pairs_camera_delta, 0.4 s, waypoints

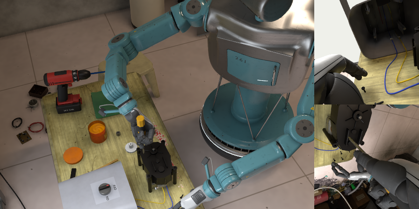R -40 149 1257, 11 92 -38, 79 15 59, 0, tips 77 85 82, 23 38 64, 4 34 62. L 88 356 1380, -27 44 85, 74 -47 48, 96, tips 15 13 123, 21 -102 125, 4 -106 125. Camera 1314, -3 -66 -75

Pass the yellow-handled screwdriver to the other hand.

R: position x=+27 y=+14 z=-10 rotation rx=+0.3 ry=-1.5 rz=-1.3 thumb thumb_x=-13 thumb_y=+11 thumb_z=-3 index index_x=+0 index_y=+4 index_z=-7 middle middle_x=+1 middle_y=+3 middle_z=-6 | L: position x=+6 y=-65 z=-64 rotation rx=+10.9 ry=-3.9 rz=+5.9 grip=-23 thumb thumb_x=+0 thumb_y=-18 thumb_z=+2 index index_x=+0 index_y=+10 index_z=+0 middle middle_x=+0 middle_y=+17 middle_z=+0
